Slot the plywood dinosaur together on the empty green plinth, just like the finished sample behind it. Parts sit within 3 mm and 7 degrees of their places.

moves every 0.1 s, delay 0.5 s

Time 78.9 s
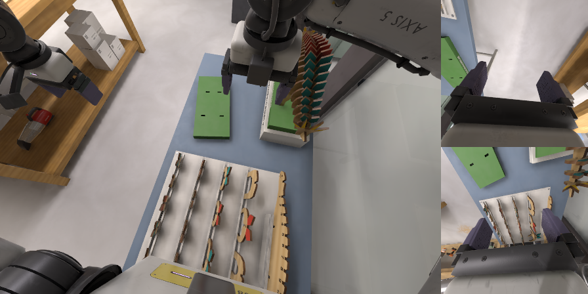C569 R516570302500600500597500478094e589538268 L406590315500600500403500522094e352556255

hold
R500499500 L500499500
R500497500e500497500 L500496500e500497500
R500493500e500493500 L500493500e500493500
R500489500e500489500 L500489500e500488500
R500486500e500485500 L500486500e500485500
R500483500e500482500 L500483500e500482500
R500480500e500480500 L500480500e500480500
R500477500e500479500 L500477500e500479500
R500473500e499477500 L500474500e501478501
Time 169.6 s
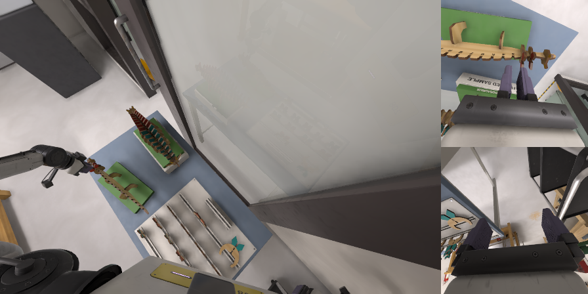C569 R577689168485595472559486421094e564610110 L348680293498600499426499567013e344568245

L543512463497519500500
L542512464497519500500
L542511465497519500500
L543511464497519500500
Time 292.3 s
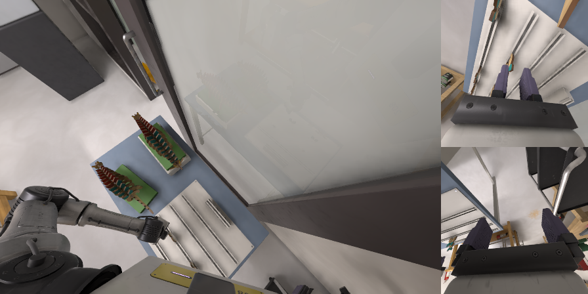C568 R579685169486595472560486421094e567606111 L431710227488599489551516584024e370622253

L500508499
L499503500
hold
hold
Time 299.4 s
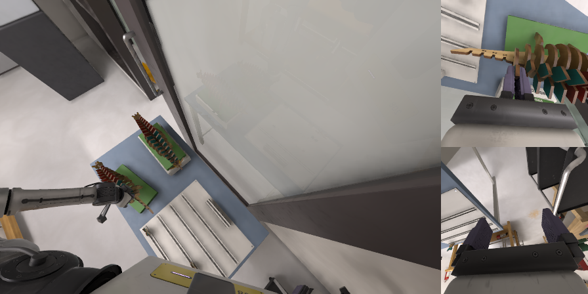C568 R579685169485595472560486421094e567606111 L391700265500600501418500558006e350586249

L500504500
hold
hold
L500500500500500500510
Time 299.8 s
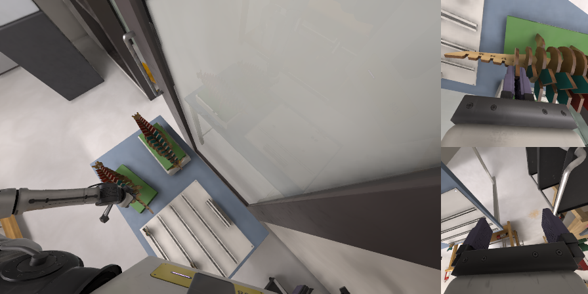C568 R579685169485595472560486421094e567606111 L391704265500600501418500558006e350588250

L500500500500500500507
hold
hold
L500497500
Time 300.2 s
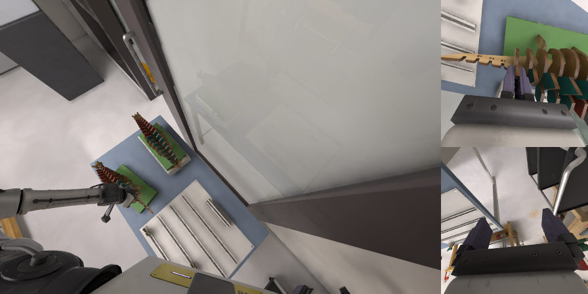C568 R579685169485595472560486421094e567606111 L391706265500600501418500558006e351590250

L501493500
L501484500
L501473499
L506471493499504500500
L517481483499511501500
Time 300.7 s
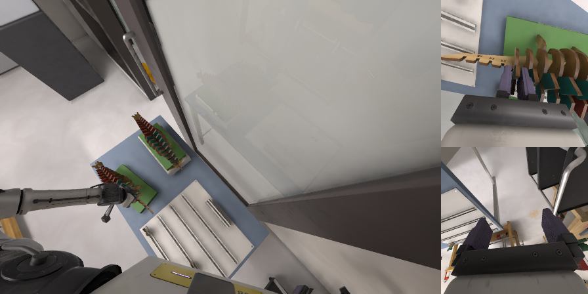C568 R579685169485595472560486421094e567606111 L391706265500600501418500558013e351590250

L527493474499517501500
L530501471498519501500
L530505471498519501500e507522505
L530507471498518501500
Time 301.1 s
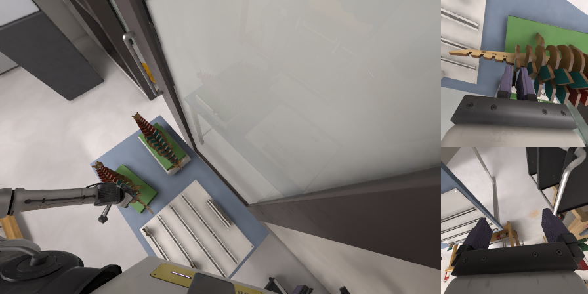C568 R579685169485595472560486421094e567606111 L391699265500600501418500558013e349584249

L529508472498519501500
L528509471498519501500
L529509471498519501500
L529510471497518501500
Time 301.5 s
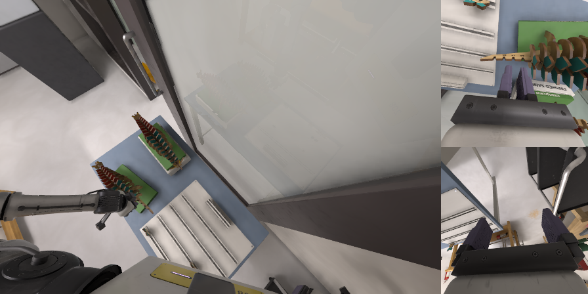C568 R579685169485595472560486421094e567606111 L401694256498600499432500574013e349585248

L529510471497518501511
L529510471498519501500
L529510471498519500500
L529511472497518500500
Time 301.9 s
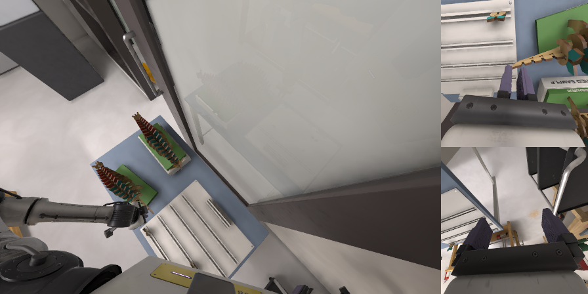C568 R579685169486595472560486421094e567606111 L414698242496600497458501591013e355601250

L529511472497518501500
L529510472497519500500e529533500
L529510471497519500500
L529510472497518500500
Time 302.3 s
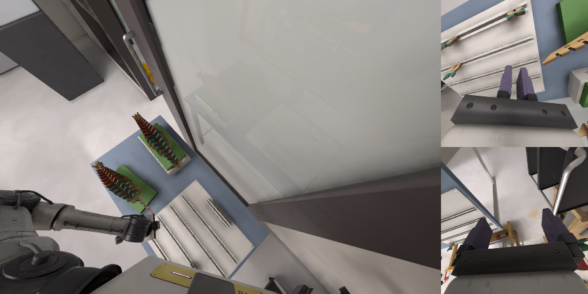C568 R579685169486595472560486421094e567606111 L427702230493600495485504599014e363616249

L529511471496518500500
L529511471496519500500
L529510472496519500500
L529510471496518499500
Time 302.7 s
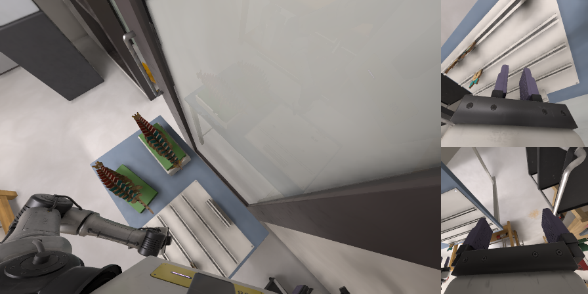C568 R579685169486595472560486421094e567606111 L438706219492599493509508599024e372626248

L529511471496518499500e539522495
L528511471496518499500
L527511474497517499500
L523510476497515500500
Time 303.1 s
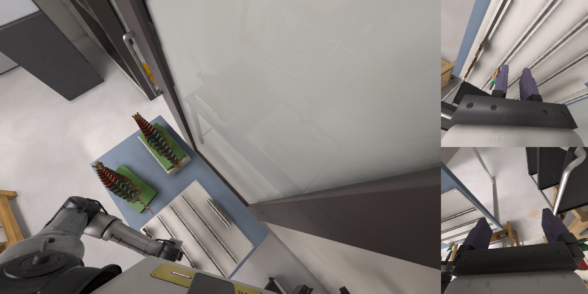C568 R579685169486595472560486421094e567606111 L451711205489599490539513591024e390642246

L518510483497511500500
L510510491498506499500
L503507497
L501503499500501500500
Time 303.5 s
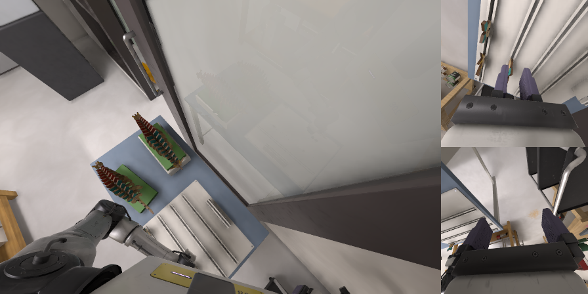C568 R579685169486595472560486421094e567606111 L464716193487598488562518577024e406650242

hold
L500500500
hold
hold
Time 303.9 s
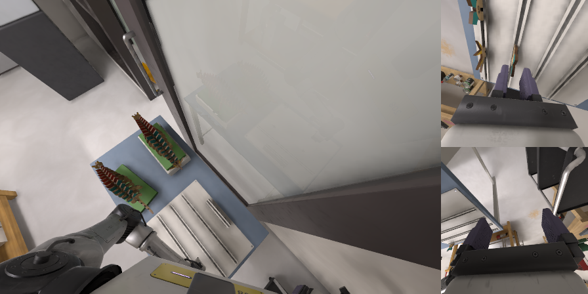C568 R579685169486595472560486421094e567606111 L470720187486598487571519567024e413653240

L499504500
L498509499
L497515498
L496519497
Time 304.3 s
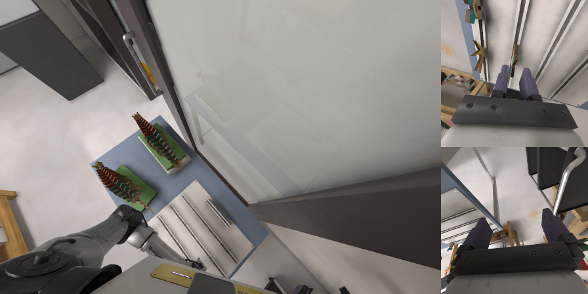C568 R579685169485595472560486421094e567606111 L470721187486598487572519567024e413653240

L496517497
L497511498
L499505499
L500502500
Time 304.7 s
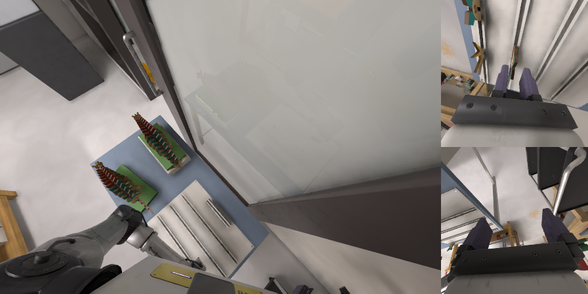C568 R579685169485595472560486421094e567606111 L469723187486598487572519567024e413653240

hold
L500500500499500500476
hold
L500500501500500500500
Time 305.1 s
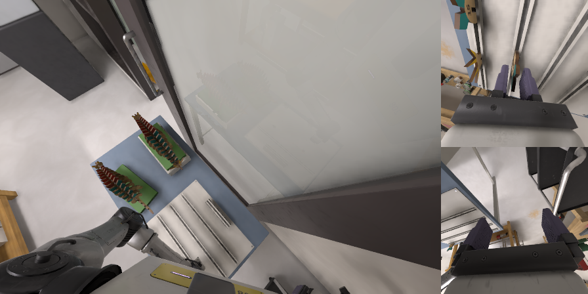C568 R579685169485595472560486421094e567606111 L468729186486598487572519567024e414654238

hold
hold
hold
hold
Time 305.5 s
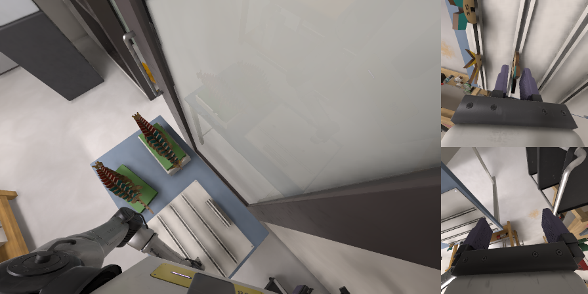C568 R579685169485595472560486421094e567606111 L468730186486598486572520566024e414654238

hold
hold
hold
L501494500
